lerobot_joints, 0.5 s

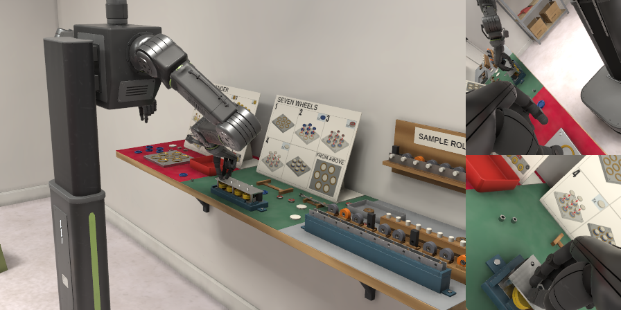R joints 30 53 -82 130 1 -71 74, 346 -132 67, -1 -2 -100, 98 21 -1, 3, tips 15 31 104, 20 45 105, 5 48 105, -8 35 49, -18 34 45. L joints 87 93 -112 112 121 -65 -94, 313 358 180, 0 0 -100, 14 99 0, 18, tips 13 -18 104, 13 -61 106, 6 -37 62, -8 -34 55, -18 -33 50. Torso joints 825. Base. Camera -704 -1614 640, 57 78 -27, 81 -59 1
{"right_j1.pos": 30.4, "right_j2.pos": 52.8, "right_j3.pos": -82.0, "right_j4.pos": 129.9, "right_j5.pos": 1.5, "right_j6.pos": -70.8, "right_j7.pos": 74.5, "right_grip.pos": 3, "right_thumb_x.pos": 14.9, "right_thumb_y.pos": 31.0, "right_thumb_z.pos": 104.0, "right_index_x.pos": 20.1, "right_index_y.pos": 44.8, "right_index_z.pos": 105.3, "right_middle_x.pos": 5.1, "right_middle_y.pos": 47.6, "right_middle_z.pos": 105.5, "right_ring_x.pos": -8.2, "right_ring_y.pos": 35.0, "right_ring_z.pos": 49.3, "right_little_x.pos": -18.1, "right_little_y.pos": 33.8, "right_little_z.pos": 44.8, "left_j1.pos": 87.5, "left_j2.pos": 93.5, "left_j3.pos": -111.9, "left_j4.pos": 112.4, "left_j5.pos": 120.8, "left_j6.pos": -64.8, "left_j7.pos": -94.4, "left_grip.pos": 22, "left_thumb_x.pos": 12.7, "left_thumb_y.pos": -18.1, "left_thumb_z.pos": 104.3, "left_index_x.pos": 12.6, "left_index_y.pos": -60.8, "left_index_z.pos": 105.6, "left_middle_x.pos": 5.6, "left_middle_y.pos": -36.8, "left_middle_z.pos": 62.2, "left_ring_x.pos": -8.1, "left_ring_y.pos": -33.7, "left_ring_z.pos": 55.2, "left_little_x.pos": -17.6, "left_little_y.pos": -32.9, "left_little_z.pos": 50.2, "t1.pos": 825.2, "forward.pos": 0.0, "left.pos": 0.0, "turn_left.pos": 0.0}

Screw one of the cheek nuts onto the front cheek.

{"right_j1.pos": 27.9, "right_j2.pos": 50.1, "right_j3.pos": -80.5, "right_j4.pos": 130.1, "right_j5.pos": -1.9, "right_j6.pos": -78.6, "right_j7.pos": 81.0, "right_grip.pos": 0, "right_thumb_x.pos": 11.9, "right_thumb_y.pos": 32.4, "right_thumb_z.pos": 103.2, "right_index_x.pos": 19.6, "right_index_y.pos": 44.2, "right_index_z.pos": 104.9, "right_middle_x.pos": 5.4, "right_middle_y.pos": 44.4, "right_middle_z.pos": 103.6, "right_ring_x.pos": -8.2, "right_ring_y.pos": 34.6, "right_ring_z.pos": 49.5, "right_little_x.pos": -18.1, "right_little_y.pos": 33.8, "right_little_z.pos": 45.8, "left_j1.pos": 87.4, "left_j2.pos": 93.6, "left_j3.pos": -111.9, "left_j4.pos": 112.6, "left_j5.pos": 120.5, "left_j6.pos": -64.6, "left_j7.pos": -94.1, "left_grip.pos": 22, "left_thumb_x.pos": 12.9, "left_thumb_y.pos": -17.9, "left_thumb_z.pos": 104.6, "left_index_x.pos": 12.5, "left_index_y.pos": -60.5, "left_index_z.pos": 105.4, "left_middle_x.pos": 5.6, "left_middle_y.pos": -36.8, "left_middle_z.pos": 62.4, "left_ring_x.pos": -8.1, "left_ring_y.pos": -33.9, "left_ring_z.pos": 54.4, "left_little_x.pos": -17.4, "left_little_y.pos": -32.9, "left_little_z.pos": 50.4, "t1.pos": 825.5, "forward.pos": 0.0, "left.pos": 0.0, "turn_left.pos": 0.0}
